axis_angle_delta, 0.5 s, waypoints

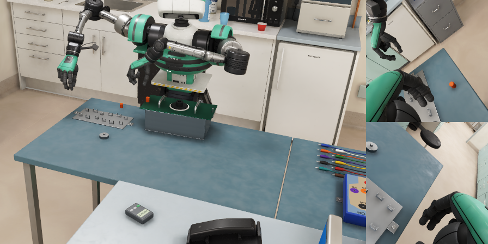R 408 -400 972, 0 1 -100, 100 9 0, 25, tips 15 27 124, 24 67 126, 6 67 125, -10 40 66, -21 39 59. L 322 -102 1011, 0 0 -100, -2 100 0, 31, tips 15 -24 125, 24 -70 125, 6 -70 126, -10 -40 66, -22 -39 60. Base. Camera 2049 599 1750, -86 -24 -45, -30 95 6

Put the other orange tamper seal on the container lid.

right position: 0.0 0.1 0.0; rotation: -0.54 -0.51 0.67 0.1; gripper: 2.5; thumb: 0.0 0.0 0.0; index: 0.0 0.0 0.0; ring: 0.0 0.0 -0.1; little: 0.0 0.0 0.0
left position: -3.0 -9.8 -3.6; rotation: -0.03 0.02 -1.00 17.1; thumb: 0.0 0.0 0.0; index: 0.0 0.0 0.1; middle: 0.0 0.0 0.0; ring: 0.0 0.1 -0.1; little: 0.0 0.0 0.0
base: 0.0 0.0 0.0
